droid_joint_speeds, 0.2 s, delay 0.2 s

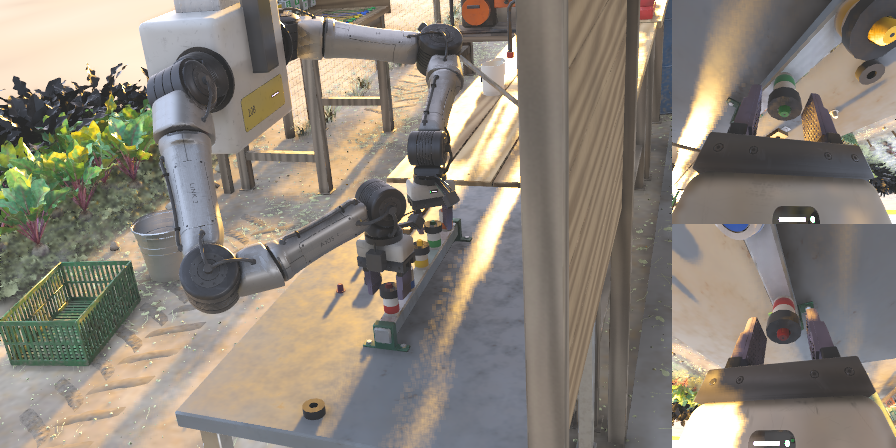R joints 22 41 -36 115 48 -104 145, 417 -259 104, 0 0 -100, 98 -18 0, 51. L joints 81 18 -113 102 75 -68 -153, 433 27 105, 0 0 -100, -88 -47 0, 51. Torso joints 423. Camera 855 -1532 837, -35 85 -40, 94 33 -12

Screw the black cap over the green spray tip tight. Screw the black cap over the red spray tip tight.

[0.05, 0.05, -0.08, 0.00, 0.05, 0.05, -0.32, 0.46, -0.03, 0.01, 0.04, 0.01, -0.05, -0.03, 0.40, 0.46, 0.000]
